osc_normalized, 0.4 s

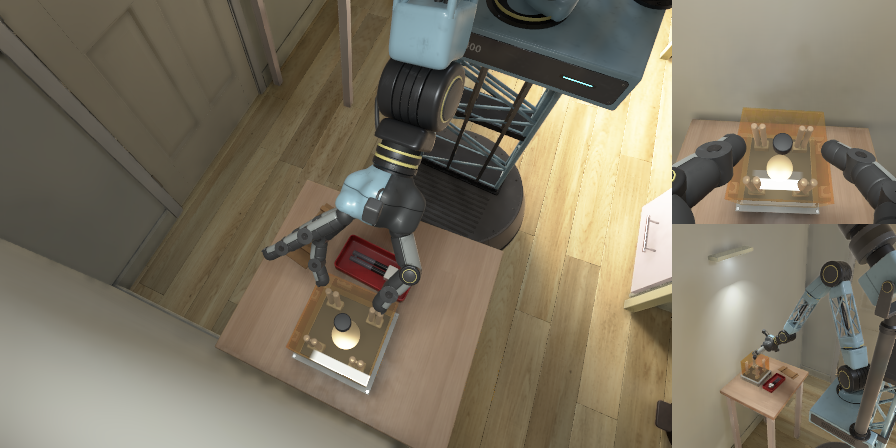R 720 -24 260, 77 7 -64, 10 -99 1, 69, tips 0 -47 176, 30 124 158, 0 45 178, -30 124 157. Camera 839 55 783, -33 -26 -91, -51 86 -6

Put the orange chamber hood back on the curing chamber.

[-0.008, -0.002, 0.016, 0.000, 0.000, 0.000, 0.08, 0.000, 0.000, 0.000, 0.000, 0.000, 0.000, 0.000, 0.000, 0.000, 0.000, 0.000, 0.000]
